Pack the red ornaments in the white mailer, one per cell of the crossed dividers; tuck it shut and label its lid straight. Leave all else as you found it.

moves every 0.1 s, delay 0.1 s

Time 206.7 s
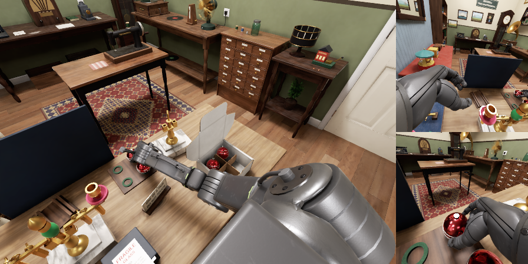C545 R429662375441581506511500599037t513504605i513571605m505537562r492534555l482532550e516617309 L369588245539567563586500448026t512480605i520442605m505441605r491466555l482467550e412585146 E457545

Rr500500497l501500498
Rt500513500i501488499m500500497l501501498
Rt501513499r500500498
Rm500500497r500500498l500500498
Rr500500498l500500498
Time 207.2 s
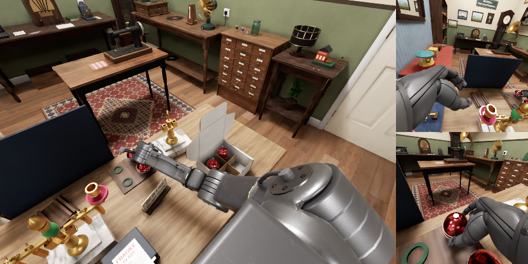C545 R429661375441581506511500599035t513505605i513570606m505537558r492534552l483533547e516617309 L369588245539567563586500448026t512480605i520442605m505441605r491466555l482467550e412585146 E457545

R501493500
R501479500m500500498r500500498l500500498
R503464494501499498500
R505454483502499495500m500500498r500500498l500501498
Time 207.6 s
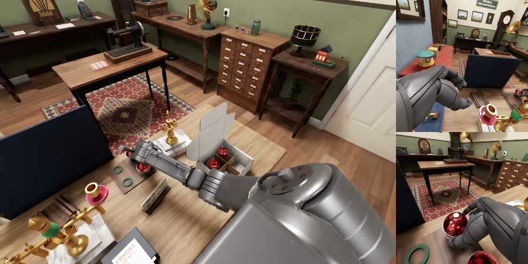C545 R429656375442581506511500599035t513506604i513570606m505537555r492534549l482533544e517617309 L369588245539567563585500448026t512480605i520442605m505441605r491466555l482467550e412585146 E457545

R508452469503497491500e514504500
R512455456503495489500m500501498r499501499e516506498
R519462448503493488500e522507497
R526468443503490488500
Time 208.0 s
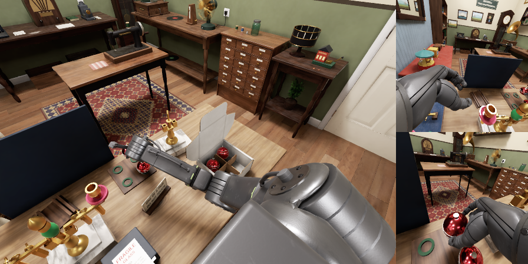C545 R432643366449586507508496600035t513506604i513570606m505537553r492534548l482534543e521619309 L369588245539567563585500448026t512480605i520442605m505441605r491466555l482467550e412585146 E457545

R533475442503486489500e530513485
R538480442503482491500r500501499l500501500e518527446
R545486447503480492500e512531422
R551491453503479493500e515527417
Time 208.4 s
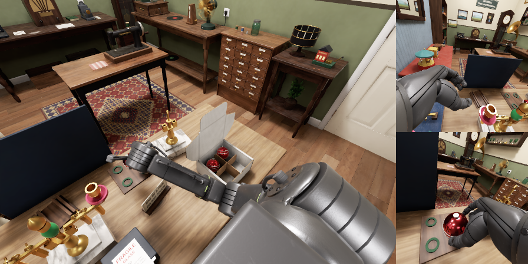C545 R443633344459591502488492599036t513506604i513570606m505538553r491535547l482535543e530627295 L369588245539567563585500448026t512480605i520442605m505441605r491466555l482467550e412585146 E457545

R555495461503478493500e532515443
R555497469503477495500e553504478
R555498476503476496500e566495500
R554499483503475496500e572487510
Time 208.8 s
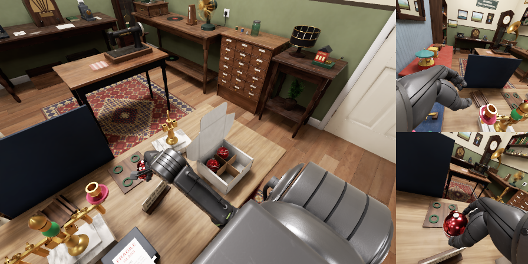C545 R461632334465594496463490592036t513506604i513570606m505538553r491536547l482535543e545630283 L369588245539567564585500448026t512480605i520442605m505441605r491466555l482467550e412585146 E457545

R553499488503475496500e572480512
R553500493504475497500e572472514
R553501499504475497500e572466515
R554501505504475497500e571459515
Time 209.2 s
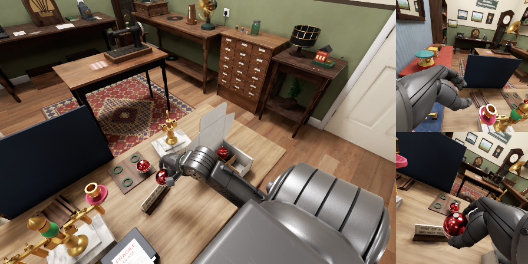C545 R476632330470595492442488580036t513506604i513570606m505538553r491536547l482535543e562625285 L369588245539567564585500448026t512480605i520442605m505441605r491466555l482467550e411585146 E457545

R554501510504475497500
R555502515505476497500
R556503519506476496500
R558504523506477496500e544448509
